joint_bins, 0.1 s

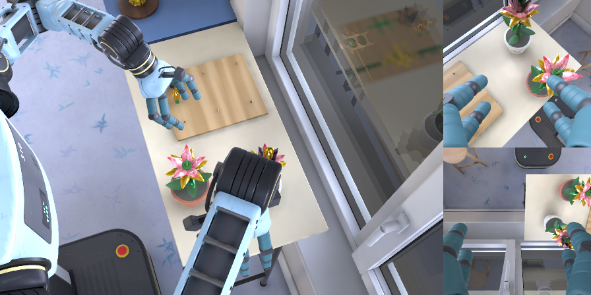R joints 138 45 -114 98 -56 97 139, 439 -202 456, 0 0 -100, 0 100 0, 112, tips 19 -66 131, 19 66 131, -19 66 131, -19 -66 131. L joints 33 59 -31 136 -112 79 -74, 429 145 280, 38 -40 -83, -69 -73 3, 68, tips 19 42 131, 19 -42 131, -19 -41 131, -19 42 131. Torso joints 783. Base. Camera 329 -411 1263, 14 40 -90, 95 -32 0

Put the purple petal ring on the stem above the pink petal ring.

128 128 128 128 128 128 128 255 128 128 128 128 128 128 128 128 128 128 128 128 125 134 131 128 125 129 139 153 128 128 128 128 128 128 128 128 128 128 128 128 128 128 128 128
